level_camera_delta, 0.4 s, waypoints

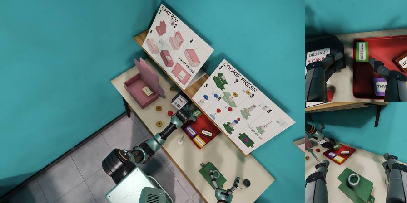R 427 1206 97, 28 34 89, 95 0 -30, 126, tips 0 -75 146, 12 74 147, -12 74 147. L 301 1322 531, 42 80 43, 56 15 -82, 63, tips 0 41 145, 12 -40 147, -12 -39 147. Base. Camera 2238, 2 91 42, 100 -2 0

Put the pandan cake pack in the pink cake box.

R500500500500500500500 L528521502500500501501t500500500i500499500m500500500 B500500500
